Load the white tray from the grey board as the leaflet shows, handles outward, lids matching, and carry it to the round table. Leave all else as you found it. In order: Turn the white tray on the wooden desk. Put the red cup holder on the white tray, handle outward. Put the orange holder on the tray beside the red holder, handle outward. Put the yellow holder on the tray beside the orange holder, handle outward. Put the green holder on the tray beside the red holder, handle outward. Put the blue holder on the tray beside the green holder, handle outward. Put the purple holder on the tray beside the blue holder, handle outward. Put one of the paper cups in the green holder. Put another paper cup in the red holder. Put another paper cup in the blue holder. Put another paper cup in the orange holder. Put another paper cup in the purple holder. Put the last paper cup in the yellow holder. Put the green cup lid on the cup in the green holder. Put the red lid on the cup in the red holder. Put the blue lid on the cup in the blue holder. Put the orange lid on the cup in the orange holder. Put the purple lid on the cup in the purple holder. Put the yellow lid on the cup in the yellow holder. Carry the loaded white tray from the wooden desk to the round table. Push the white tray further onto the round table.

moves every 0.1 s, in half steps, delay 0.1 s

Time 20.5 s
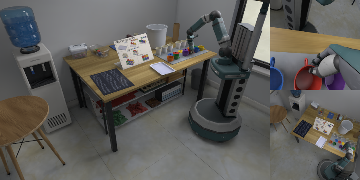C534 R655719764513588545500545411000t515542624i521554625m504555625e680607706

Rt501515494i499490496m501494497
R500496500
R500478500t501514495
R500454500
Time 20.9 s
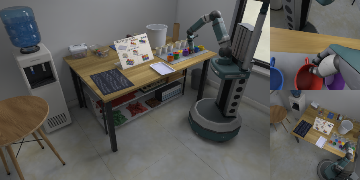C534 R655718764513588545500545411000t515543624i521554625m505554625e680606706

R498428498
R491412491502502500500
R464424462508514499500
R434448434516524499500
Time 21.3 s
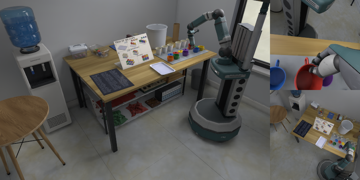C534 R652701761515587547496548412000t515542624i521554625m505554625e684601696

R412474413518532503500
R406492406520536507500
R406502404519538509500
R406504404515540513500
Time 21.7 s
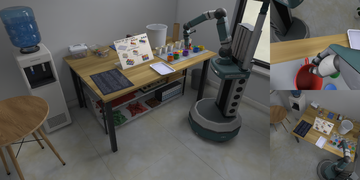C534 R632697741525581554473559424000t515542624i521554625m505554625e683597684

R406502406513540515500
R402502404509542517500
R402502402505542520500
R402500402503544522500
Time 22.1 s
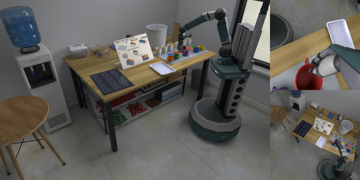C534 R612697721531581550445558440000t515542624i521554625m505554625e679597678

R402500402500546524500
R402502402496548524500
R400500400492550527500
R402500400488550527500
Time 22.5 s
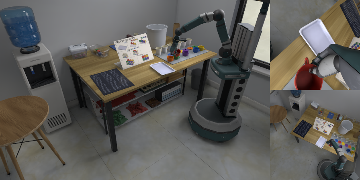C534 R592697701532588536419545463000t515542624i521554625m505554625e673599674

R402500400484552525500
R402500402480552525500
R404500404476552526500
R408502406474552526500
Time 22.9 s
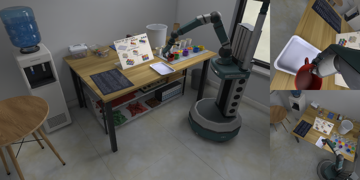C534 R574697682527595515405528489000t515542624i521554625m505554625e667601671

R419512415473546522500
R433522430477536517500
R459536454485522513500
R481542477492512506500
